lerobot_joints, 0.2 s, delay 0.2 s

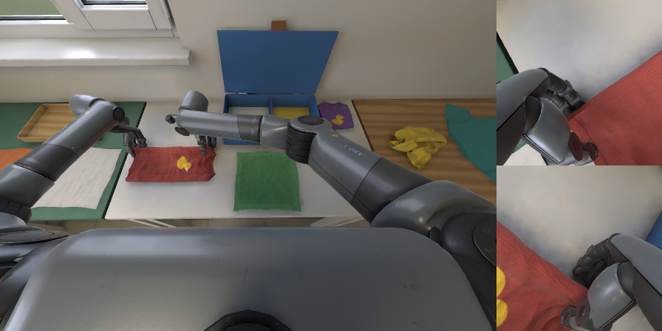R joints 67 -1 -76 61 60 -79 74, 496 181 34, -53 -2 -85, 85 1 -53, 46, tips 17 16 124, 26 78 125, 6 78 125, -15 78 121. L joints 15 66 -25 89 66 -76 15, 488 465 34, -53 -1 -85, -85 -1 53, 45, tips 17 -16 124, 26 -77 125, 6 -78 124, -15 -77 121. Torso joints 671. Base. Head 0 63. Camera 113 0 625, 45 0 -89, 0 -100 0
{"right_j1.pos": 67.2, "right_j2.pos": -1.3, "right_j3.pos": -76.1, "right_j4.pos": 60.8, "right_j5.pos": 60.1, "right_j6.pos": -79.2, "right_j7.pos": 74.5, "right_grip.pos": 48, "right_thumb_x.pos": 16.9, "right_thumb_y.pos": 15.6, "right_thumb_z.pos": 123.5, "right_index_x.pos": 26.4, "right_index_y.pos": 77.8, "right_index_z.pos": 124.6, "right_middle_x.pos": 5.6, "right_middle_y.pos": 77.8, "right_middle_z.pos": 124.7, "right_ring_x.pos": -15.3, "right_ring_y.pos": 77.6, "right_ring_z.pos": 120.7, "left_j1.pos": 15.3, "left_j2.pos": 65.6, "left_j3.pos": -25.2, "left_j4.pos": 89.2, "left_j5.pos": 65.6, "left_j6.pos": -76.3, "left_j7.pos": 15.0, "left_grip.pos": 47, "left_thumb_x.pos": 16.7, "left_thumb_y.pos": -15.9, "left_thumb_z.pos": 123.6, "left_index_x.pos": 26.3, "left_index_y.pos": -77.4, "left_index_z.pos": 124.9, "left_middle_x.pos": 5.6, "left_middle_y.pos": -77.7, "left_middle_z.pos": 124.3, "left_ring_x.pos": -15.3, "left_ring_y.pos": -77.1, "left_ring_z.pos": 120.6, "t1.pos": 670.6, "forward.pos": 0.0, "left.pos": 0.0, "turn_left.pos": 0.0, "pan.pos": -0.1, "tilt.pos": 63.0}

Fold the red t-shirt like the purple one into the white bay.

{"right_j1.pos": 67.4, "right_j2.pos": -1.3, "right_j3.pos": -75.9, "right_j4.pos": 60.7, "right_j5.pos": 60.2, "right_j6.pos": -79.4, "right_j7.pos": 74.4, "right_grip.pos": 47, "right_thumb_x.pos": 16.6, "right_thumb_y.pos": 15.3, "right_thumb_z.pos": 123.5, "right_index_x.pos": 25.9, "right_index_y.pos": 78.1, "right_index_z.pos": 124.8, "right_middle_x.pos": 5.6, "right_middle_y.pos": 78.0, "right_middle_z.pos": 124.4, "right_ring_x.pos": -15.7, "right_ring_y.pos": 77.8, "right_ring_z.pos": 120.7, "left_j1.pos": 15.7, "left_j2.pos": 65.5, "left_j3.pos": -25.2, "left_j4.pos": 88.9, "left_j5.pos": 65.7, "left_j6.pos": -76.5, "left_j7.pos": 14.9, "left_grip.pos": 47, "left_thumb_x.pos": 16.7, "left_thumb_y.pos": -15.3, "left_thumb_z.pos": 123.2, "left_index_x.pos": 26.2, "left_index_y.pos": -78.0, "left_index_z.pos": 124.8, "left_middle_x.pos": 5.6, "left_middle_y.pos": -78.1, "left_middle_z.pos": 124.5, "left_ring_x.pos": -15.8, "left_ring_y.pos": -77.3, "left_ring_z.pos": 120.5, "t1.pos": 670.5, "forward.pos": 0.0, "left.pos": 0.0, "turn_left.pos": 0.0, "pan.pos": -0.1, "tilt.pos": 63.0}
